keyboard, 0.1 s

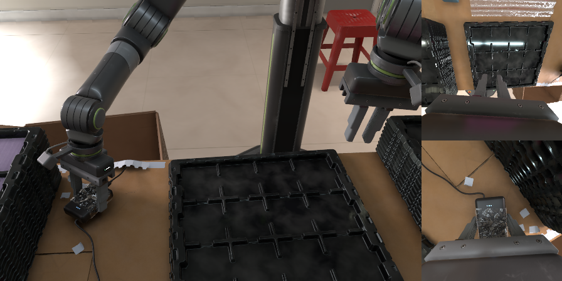R -271 630 546, -10 98 -17, -86 0 51, 61. L 250 398 487, -10 99 4, -99 -10 2, 20. Camera 665, 0 65 76, 100 0 0

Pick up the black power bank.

R> d19 r7 s3 l1 x10 L> a6 f11 w4 i1 e2 j3
